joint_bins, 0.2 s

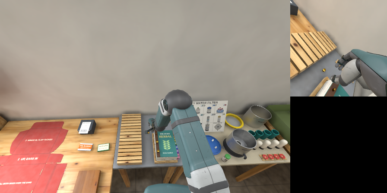R joints -22 61 105 -22 0, 568 217 145, 0 0 -100, 93 37 0, 28, tips 15 25 124, 21 68 126, 4 69 125. Torso joints 873. Base. Camera 21 185 1028, 71 11 -70, 15 -99 0

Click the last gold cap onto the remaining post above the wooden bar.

127 143 105 136 128 74 128 128 128 128 128 128 128 128 128 128 128 128 128
